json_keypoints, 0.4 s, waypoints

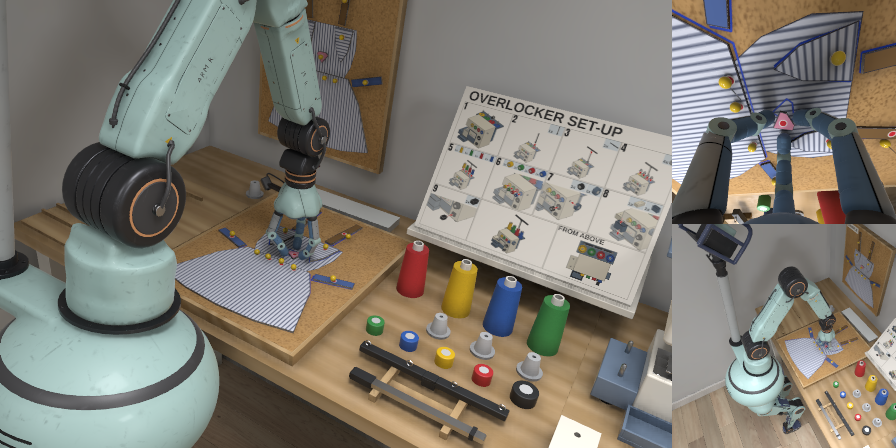R 362 -31 17, -1 0 -100, 77 -63 -1, 26, tips 0 -21 146, 18 10 147, -19 11 147. Base. Camera -525 -574 668, 78 40 -49, 50 -86 9
{"arm": {"points": [363.2, -31.6, 137.3, 344.6, -16.7, 17.5, 379.9, -45.7, 17.1], "thumb": [0.0, -20.8, 146.5], "index": [17.7, 10.0, 146.7], "middle": [-18.5, 10.6, 147.0]}, "base": [0.0, 0.0, 0.000]}

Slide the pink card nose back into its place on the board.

{"arm": {"points": [363.2, -31.6, 135.1, 344.5, -16.6, 15.3, 380.1, -45.8, 14.9], "thumb": [0.0, -21.1, 146.6], "index": [18.1, 10.1, 146.8], "middle": [-18.5, 10.5, 147.1]}, "base": [0.1, 0.0, 0.000]}
